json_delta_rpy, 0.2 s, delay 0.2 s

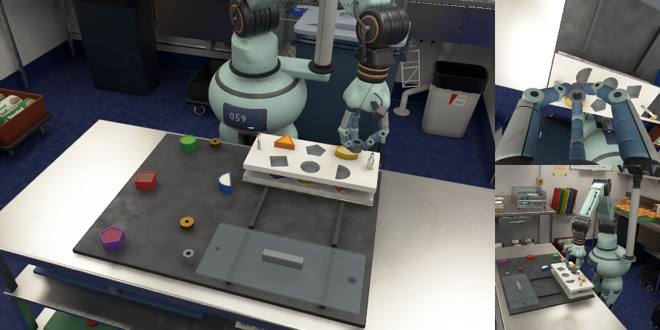R 418 360 157, 9 -3 -100, -20 -98 1, 21, tips 0 -19 146, 15 9 146, -17 9 146. Base. Camera 1255 361 711, -76 -23 -61, -29 96 0

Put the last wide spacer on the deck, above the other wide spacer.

{"arm": {"position": {"x": -7.6, "y": 8.9, "z": 2.2}, "rotation": {"roll": 0.0, "pitch": 0.1, "yaw": -0.2}, "grip": 0.04, "index": {"index_x": 0.9, "index_y": 0.1, "index_z": 0.7}, "middle": {"middle_x": 1.0, "middle_y": 0.8, "middle_z": -0.2}}}
